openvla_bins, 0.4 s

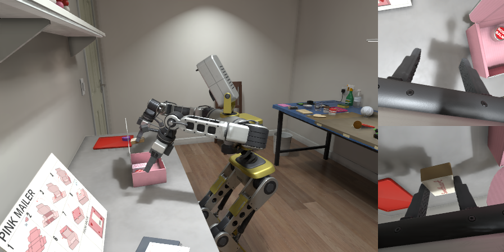R -285 68 1422, -45 86 22, 10 29 -95, 42. L -151 151 988, -47 82 34, 17 -29 94, 66. Base. Camera 1390, -2 -96 -29

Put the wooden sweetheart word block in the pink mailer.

167 147 61 129 101 119 90 128 128 128 128 128 128 154 128 128 128
